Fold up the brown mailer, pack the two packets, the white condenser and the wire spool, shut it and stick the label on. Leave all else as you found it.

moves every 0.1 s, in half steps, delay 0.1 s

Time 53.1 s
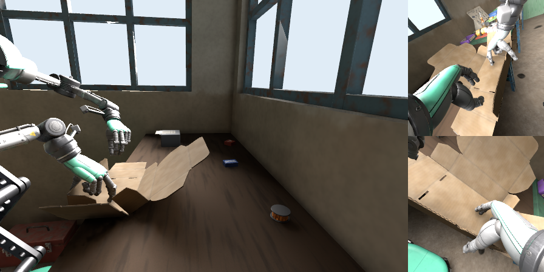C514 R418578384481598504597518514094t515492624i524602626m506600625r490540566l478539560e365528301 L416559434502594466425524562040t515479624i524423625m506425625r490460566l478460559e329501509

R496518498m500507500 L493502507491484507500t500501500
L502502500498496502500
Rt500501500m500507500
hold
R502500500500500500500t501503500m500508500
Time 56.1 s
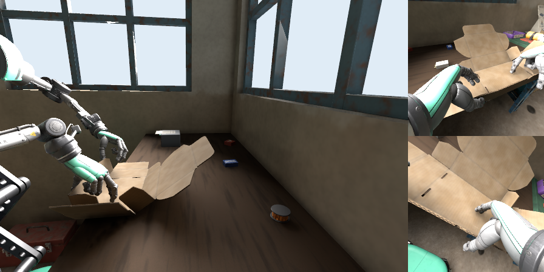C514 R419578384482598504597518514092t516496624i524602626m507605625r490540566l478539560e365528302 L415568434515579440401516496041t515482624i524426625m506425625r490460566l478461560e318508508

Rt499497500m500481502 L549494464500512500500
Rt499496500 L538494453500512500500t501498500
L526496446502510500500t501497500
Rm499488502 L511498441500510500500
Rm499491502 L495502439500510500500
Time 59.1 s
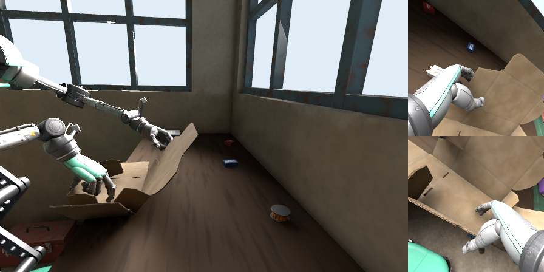C514 R418578384480598504597519514094t515491624i524602626m506599625r490540566l478539560e365529302 L463553437540541418419473448040t515481624i524426625m506425625r490460566l478461560e347513495

Rm500513500 L417468485507502483500
Rm500514500 L413480485507504483500e420506526
Rm500514499 L415490487507504485500e422504522
Rt500501500m500515499 L466500493503502492500e467502509
Rm501515499 L532510503498500506500m500502499e526496496
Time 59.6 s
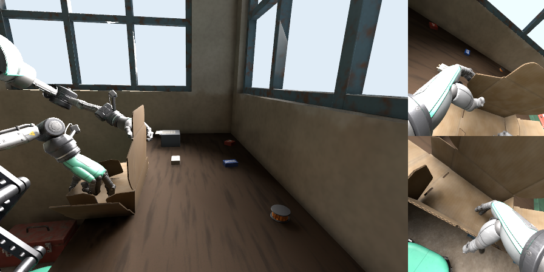C514 R417578384480598504597519514094t515492624i524602626m506599626r490540566l478539560e364528302 L441544434545541420416490447041t515481624i524426625m506424626r490460566l478461560e326516502

Rt500502500m501515499 L575512512493500513500
L581514521493500515500
Rt499502500 L563518539495500514500
Rm501516499 L545520560497498510500
Rt499503501m501517499 L535522569497500508500
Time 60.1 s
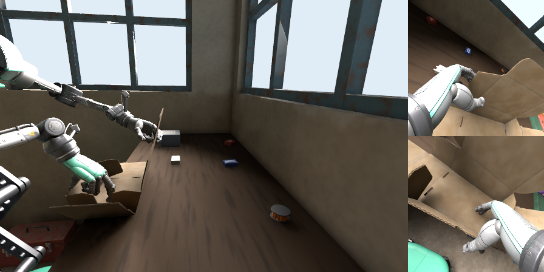C514 R417578384481598504597519514092t516494624i524602626m506600625r490540566l478539560e364529302 L453547438541540418417480448040t515481624i524426625m506426625r490460566l478461560e337512501

L533522565495500508500
Rm501517498 L528514548
Rt500501500 L516508523
Rm501517498 L507506507500500502500
Rt501501500m501518498
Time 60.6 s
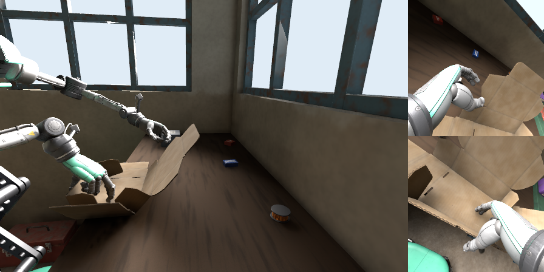C514 R417578384480598504597519514091t515495625i524602626m506600625r490540566l478539560e364529302 L459550451540540417418475449040t515481624i524426625m506426625r490460566l478461560e343503503

L504504500
hold
hold
Rm501519498
L508506501
L510506501
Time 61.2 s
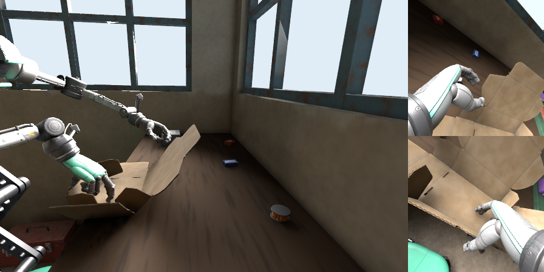C514 R417578384480598504597519514090t516496624i524602626m506601625r490540566l478539560e364529302 L459550451540540417418475449040t515481624i524426625m506426625r490460566l478461560e343503503

Rm500519497 L508506499
hold
Rm500520497
hold
Rm501520497 L502510500502504502500
L500520504506512500500
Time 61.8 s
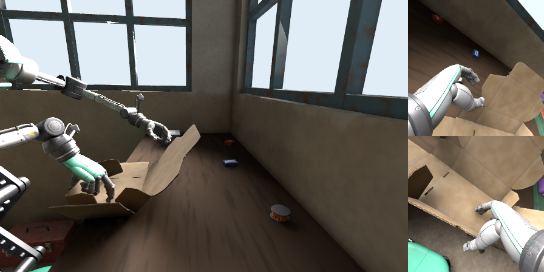C514 R417578384480598504597519514091t515496624i524602626m506601625r490540566l478539560e364529302 L459551451540540417418475449040t515481624i524426625m506426625r490460566l478461560e343503502

L500526506508518499500
L498528504508522497500
Rm501520497 L496530502508522499500
L494534503510526497500e494548477
L490548505514538495500
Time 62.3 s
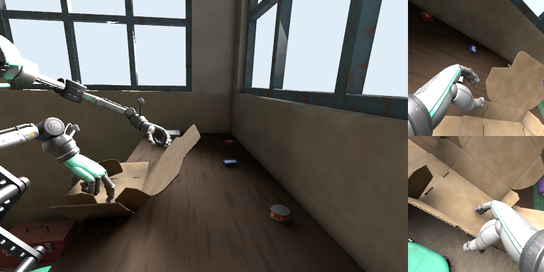C514 R417578384480598504597519514091t516496624i524602626m506601625r490540566l478539560e364529302 L457556452527544415411479460040t515481624i524426625m506426625r490460566l478461560e343508500

L483566507519550493500
L483570507521556492500
L486564501519552491500
L493546485515538493500
L500530470510522497500
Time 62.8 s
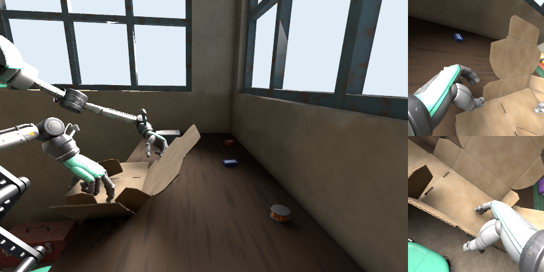C514 R417578384480598504597519514091t516496624i524602626m506601625r490540566l478539560e364529302 L451571453495556418401488498040t515481624i524426625m506426625r490460566l478461560e350519489

L506518454
L510510453
L509506469
hold
hold
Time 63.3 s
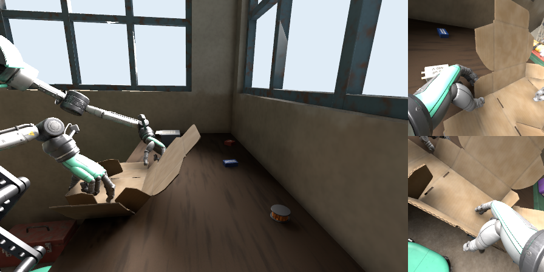C514 R417578384480598504597519514091t516496624i524602626m506601625r490540566l478539560e364529302 L451575444489560421401490507040t515481624i524426625m506426625r490460566l478461560e353521484

hold
hold
L482490495498490496500
L459476487499476490500e418492572
L446474474499466488500e409476581
L451478464499462488500
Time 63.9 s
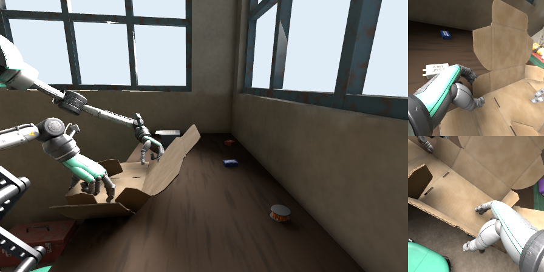C514 R417578384480598504597519514091t516496624i524602626m506601625r490540566l478539560e364529302 L448573442497561421400494499040t515481624i524425625m506426625r490460566l478461560e345520491

L467484463501470492500e474450546
L485486467500484496500i500502500e502454526
L494490469500492500500e505480508
L496492474500492502500e494502502
L496494476502492502500e484520495
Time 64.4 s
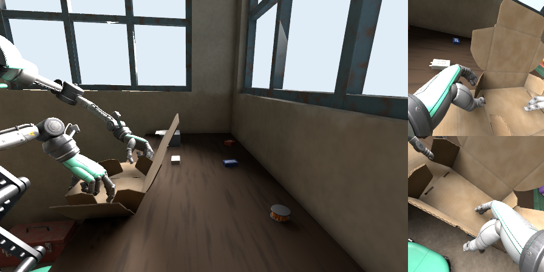C514 R417578384480598504597519514091t516496624i524602626m506602625r490540566l478539560e364529302 L440569435518561423403500477040t515481624i523425625m506426625r490460566l478461560e337510502

L498494478504490502500e479532490
L501494464508484505500i501502500e474558472
Rm501519498 L505496444511476507500
L515500435513468511500
L527508434511460515500
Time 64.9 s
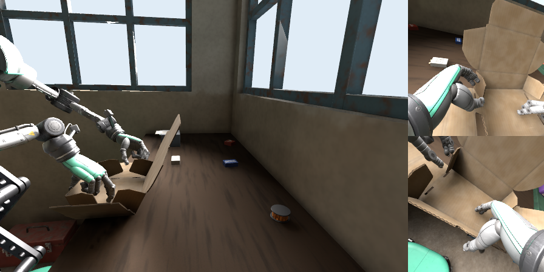C514 R417578384480598504597519513091t516496624i524602626m506602625r490540566l478539560e364529302 L438567426526566429407498464040t515481624i524426626m506426625r490460566l478461560e332521496

L539518441505456518500
Rm501518498 L546528450496456520500
L537524467497468516500i499500500
L519516486
Li499499500
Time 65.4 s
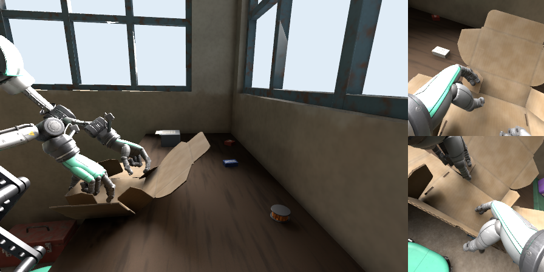C514 R417578384480598504597519514091t516496624i524602626m506602625r490540566l478539560e364529302 L447570413538572442425487435039t515481624i524427626m506426625r490460566l478461560e339537474

hold
Rt499502501i500501500m501513499 L504502500t500501500i500498500m500499501
Rt499501501i500495500m500499501 L497476508t500506500i500491500m500493501e500490520
Rt499500500i500490500m500496500 L486440523498500500500t500512500i500484499m500488500e495480540
Rt500499499m500495500 L487428533486506497500t500512500i500482499m500488500
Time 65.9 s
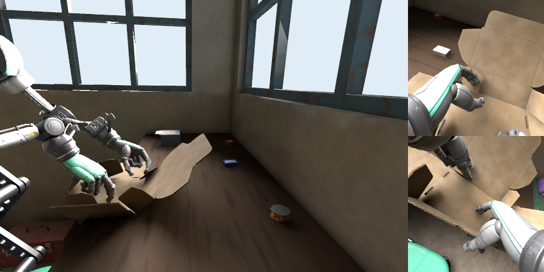C514 R417578384481598504597519514091t515495625i524601626m506601625r490540566l478539560e364529302 L446569414539572443426487434042t515482624i523425625m506424626r490460566l478461560e340537475

Rt500499500i500496498m500494501 L497438536468516493500i500488499
Rt500507502i500506500r500500499 L507454537459524491500i500499500
Rt500521503i499500502m500489502r500500497l500500498 L513464537455526488500
Rt501534501i499492502m500483501l501500497 L513480535459522489500i500504501
Rt501531500i499489502m499482501r500500497 L512492529465518489500
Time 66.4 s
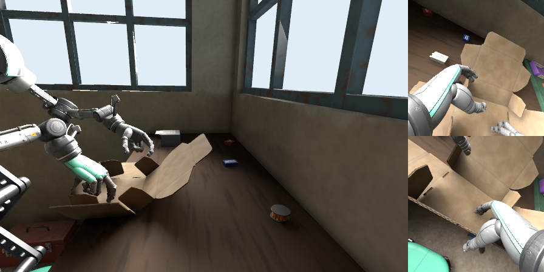C514 R418579384480598504597519514083t515498626i524595627m507598624r490540565l478539559e365529302 L445553421533552421416477450067t515494624i523411625m506413626r490460566l478461560e335529489

Rt501518498i499489501r500500497l501501497 L510502525469516491500
Rt500511496i500480498m500489499r500500497 L510506525472512494500e507478517
Rt500507496i500478497m500487498r500500497l500500498 L512510525476510494500e500506496
Rt500504497i500480498m500490499r500500497l500500498 L510516519476510494500
Rt500501499l500500498 L509514515477512492500
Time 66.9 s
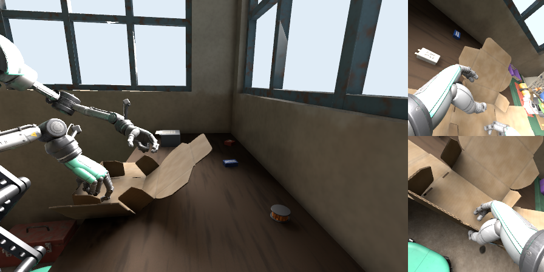C514 R418579384479598505597520514037t516527624i524585626m506574624r490540561l479540555e365529302 L447552428524527407409473469067t515494624i523412626m506413626r490460566l478461560e335523495

Rt499498500m500498501r500501498l500501498 L508518505477512492500
Rt499497501m500500501 L511526489477512492500
Rt499497501i500496500r499502500 L510528479481510492500
Rr499501502l500500501 L505518484
Rt499498500i500497500r500500503l500499503 L502506494498502500500
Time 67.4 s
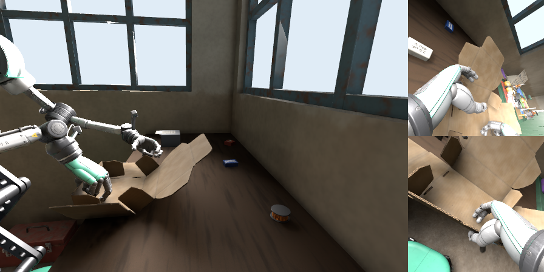C514 R418580384478598505597521514034t516524624i524577625m506569624r490541558l479541553e365529302 L449556427514505401405474485067t515494624i523412626m506413626r490460566l478461560e336535480

Rr500499503 L500500500
Rt500499500r500499503l501499503 L500500500500500500500
Rt500499500 L500500500
Rm500501501r500500502l501500502
Rr500500502
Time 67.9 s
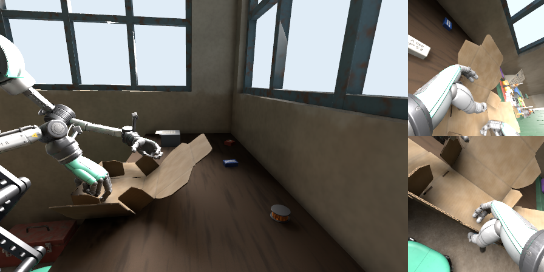C514 R418580384478597505597521514036t515522624i524577625m506569624r490540563l479540556e365529302 L449557427514504401404475486067t515494624i523412626m506413626r490460566l478461560e336536479

Ri499498500
Rl500500501 L498498500
Rr500500501 L496496500
hold
hold
hold
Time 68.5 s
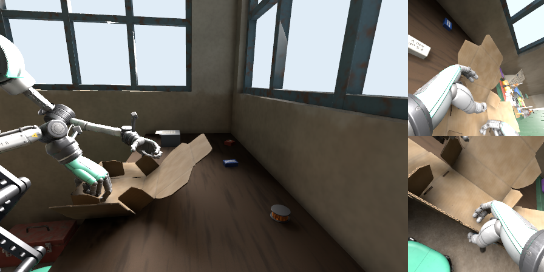C514 R418580384478597505597521514037t515521624i524578625m506570625r490540565l479540558e365529302 L449557427514504401404475486067t515494624i523412626m506413626r490460566l478461560e335536480

L498512500498500506500
L494522500497500508500
L482516499500500500500
L472502498501500490500
L466496497503500484500
Rl500500501 L464498495503500484500
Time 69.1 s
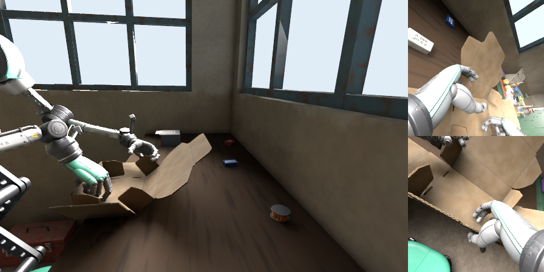C514 R418580384478597505597521514037t515521624i524577625m506570625r490540565l479540558e365529302 L445559427514503401404475486067t515494624i523412626m506412626r490460566l478461560e332537479

L464500493501502486500
Rt500500501 L464502493501502488500
L464504495501500492500m500502500
L464506495500500494500
L464508495500502494500
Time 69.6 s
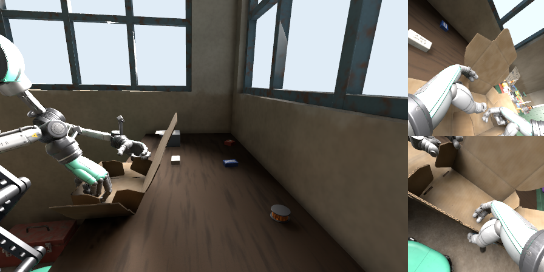C514 R418580384478597505597521514038t515520624i524578625m506570625r490540565l478540559e365529302 L436559425514504401402487486067t515494624i523412626m507411626r490460566l478461560e323541478

L468512495501502492500m499502499
L478514496501500484500m498502499
L490516497502500476500
L496518498502502472500
L498518500504502472500
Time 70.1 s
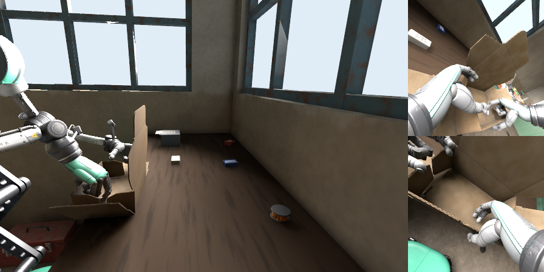C514 R418580384478597505597521514038t515521625i524578625m506570625r490540565l478540559e365529302 L429562424514504401401500486066t515494624i523412626m507413625r490460566l478461560e316544473

L500512500
L500508500500500494500m499500501
Lt496501500
Lt495501500
R492506497 Lt494502499
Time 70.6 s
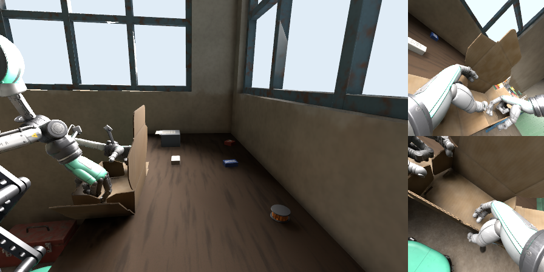C514 R418580384478597505597521514038t515521625i524578625m506570625r490540565l478540559e365529302 L429563424514503401402514487065t519493625i523412626m506412625r490460566l478461560e317547467

R488470497500500504500t500499500m500501500 L502508500t493502499
R486426495502498500500i500497501m500503500r500500501 Lt492502499
R490404479504492494500t500498500m500504500 L500508500t491503499
R487416457507486491500
R488436427511476485500e460450402 Lt490503499
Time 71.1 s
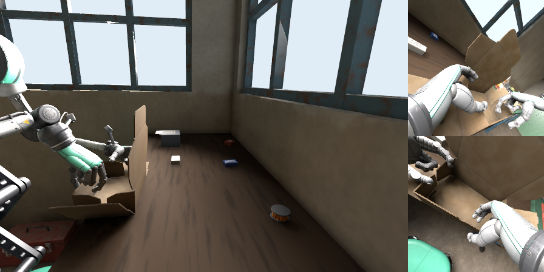C514 R415568382479598506597520516038t515520625i524575626m506572625r490540566l478540559e365526298 L429563424514503401402514487065t519492624i523412626m506413626r490460566l478461560e318547467

R488452403516468481500e432430376 Lt489503500
R491460393518462475500e412408370
R496466395518458473500e407390384 Lt488504499
R504472406518456471500e415380411
R511478417520458474500 Lt492503499
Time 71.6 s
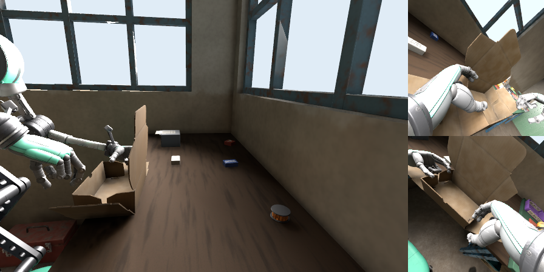C514 R413555359495599515589498545040t515519625i524574626m506574625r490540566l478540559e348507269 L429563424514503401402513487065t517492625i523412626m506413626r490460566l478461560e318547467

R517486435518466475500 Lt497497500i500503500m500503500r500500499l501500499
R522494450516474479500 Lt498497500r500500497l501500497
R523498460511476483500 Li500502500m500502500
R525500464511474483500 Lt497501500r500500497
R529504470512472481500 Li500499500m499500500l500500499
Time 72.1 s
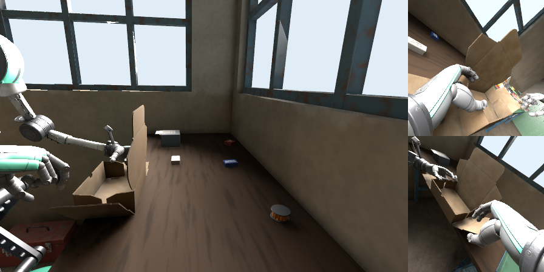C514 R418551343509595530570473566040t515519625i524574626m506574625r490540566l478540559e336488260 L429564424514503401402513487060t519489625i523415626m507414626r490460563l479460557e318547467

R532508473514472481500 Lt496503500r500499500
R540514477516468479500e509568517
R550522482518462473500 Lt496503499m499500500r500500501l500500501
R540540503516468477500 Lr500500502
R521556534509480485500 Li500499500
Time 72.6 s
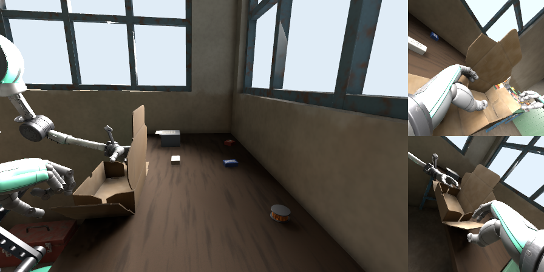C514 R428554337516588545542452577040t515519625i524574626m506574625r490540566l478540559e339501264 L429564424514503401402514487061t519490625i523414626m507413626r490459563l479460557e318547467

R507550541 L500506500t496503500l500500501
R500524524500498498500 Lm499500500
hold
R500500498
hold
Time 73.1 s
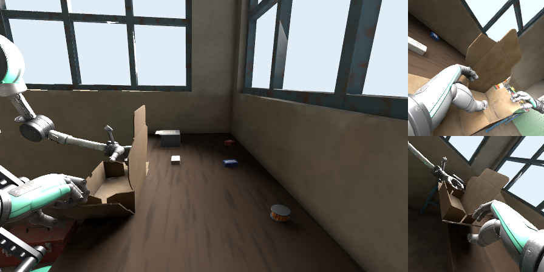C514 R430562343517584551532446578040t515519625i524574626m506574625r490540566l478540559e342513270 L429564424514503401402514487063t519491625i523413626m507413625r490459564l478460558e318547467

R501490514496496502500 Lr500500501
R499476538492488501500
R499464556486480503500
R501462562482474505500 Ll501500501
R505464563477472506500
